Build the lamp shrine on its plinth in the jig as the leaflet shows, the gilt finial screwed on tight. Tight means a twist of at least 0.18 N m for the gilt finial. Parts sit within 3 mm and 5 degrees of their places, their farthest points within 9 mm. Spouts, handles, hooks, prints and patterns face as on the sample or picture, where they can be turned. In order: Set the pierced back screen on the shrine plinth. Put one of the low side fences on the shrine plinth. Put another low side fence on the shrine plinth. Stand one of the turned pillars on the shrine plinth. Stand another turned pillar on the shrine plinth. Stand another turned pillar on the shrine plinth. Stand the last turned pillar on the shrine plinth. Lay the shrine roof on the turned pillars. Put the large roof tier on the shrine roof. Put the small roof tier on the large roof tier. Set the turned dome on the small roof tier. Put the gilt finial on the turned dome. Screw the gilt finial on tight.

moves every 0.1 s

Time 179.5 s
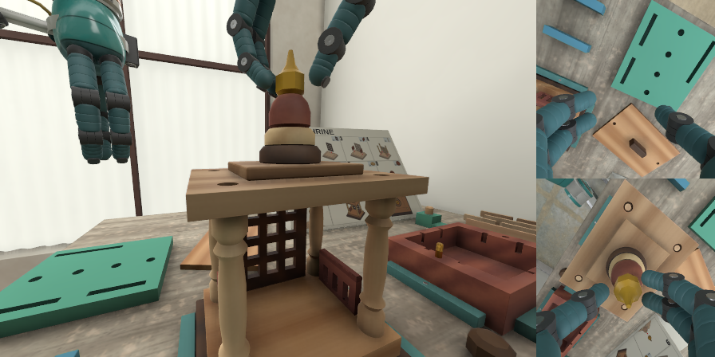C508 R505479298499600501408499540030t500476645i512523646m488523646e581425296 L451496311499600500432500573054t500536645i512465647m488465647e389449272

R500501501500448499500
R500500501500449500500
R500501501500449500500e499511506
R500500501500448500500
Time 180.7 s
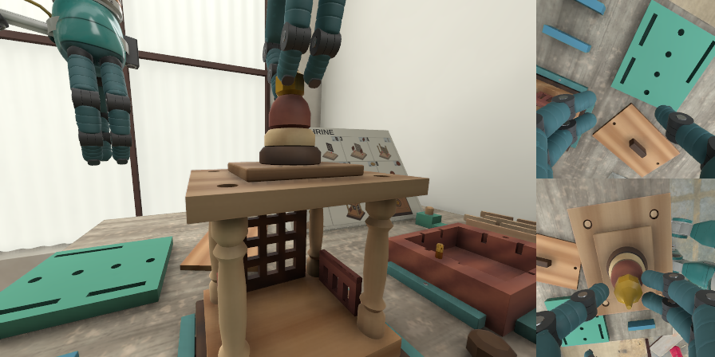C508 R505480299500600499536499407030t500476645i512523646m488523646e578439304 L451496311499600500432500573054t500536645i512465647m488465647e389449272

R499500499500449500500e499499500
R499500499500448500500e499499500
R500499500500448500500
R500501500500452500500e496509504
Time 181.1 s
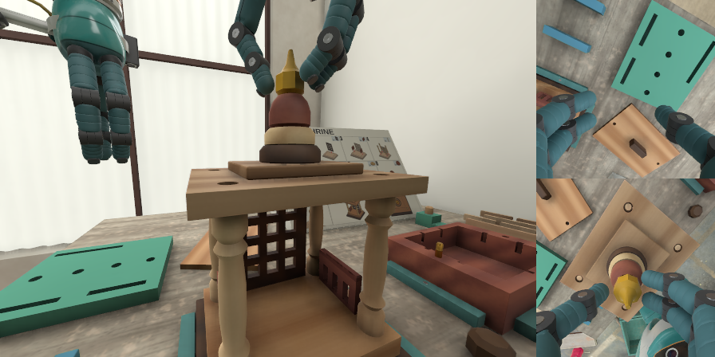C508 R504479299500600499591499459030t500476645i512523646m488523646e577440304 L451496311499600500432500573054t500536645i512465647m488465647e389449273

R500500500500470500500
R500500499
hold
R500500500500500500500
hold
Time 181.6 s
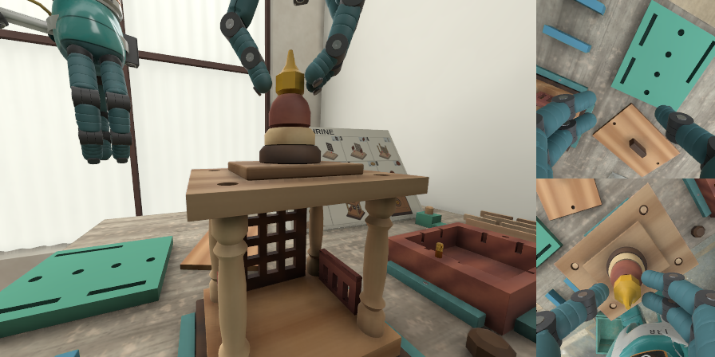C508 R504479299500600499597500476030t500476645i512523646m488523646e576441305 L451496311499600500432500573054t500536645i512465647m488465647e389449272

R500500500t500504500i500497500m500496500
Rt500508500i500493500m500493500
Rt500508498i500494499m500494499
Rt500502500i500498500m500498500
